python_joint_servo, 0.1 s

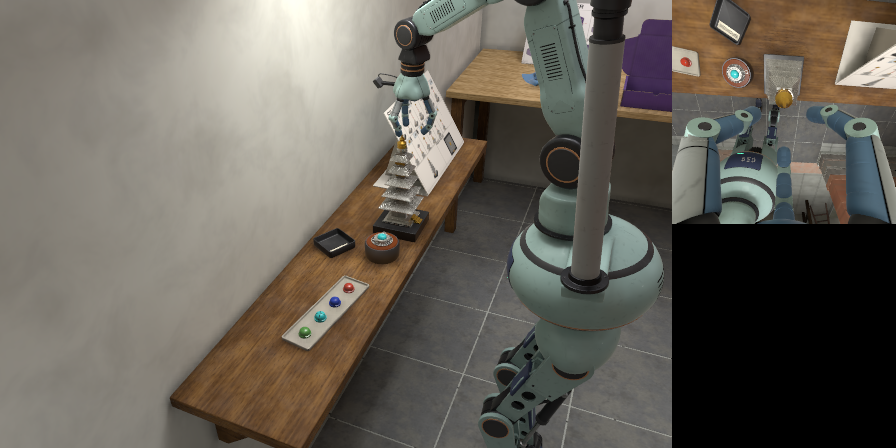R joints 19 10 108 2 55 96, 416 -141 321, 3 -1 -100, -43 -90 0, 59, tips 0 -38 147, 33 18 147, -33 19 147. Torso joints 309. Base. Camera -70 1236 961, 39 -74 -54, -90 -44 -5
arm.servo_j([0.332, 0.169, 1.893, 0.036, 0.958, 1.671])
arm.gripper.move(0.059)
arm.move_thumb(0.000, -0.038, 0.147)
arm.move_index(0.033, 0.018, 0.147)
arm.move_middle(-0.033, 0.019, 0.147)
torso.move(0.309)
base.move(0.000, 0.000, 0.000)

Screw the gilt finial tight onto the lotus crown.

arm.servo_j([0.374, 0.004, 2.092, 0.041, 0.829, 1.625])
arm.gripper.move(0.060)
arm.move_index(0.033, 0.019, 0.147)
arm.move_middle(-0.033, 0.019, 0.146)
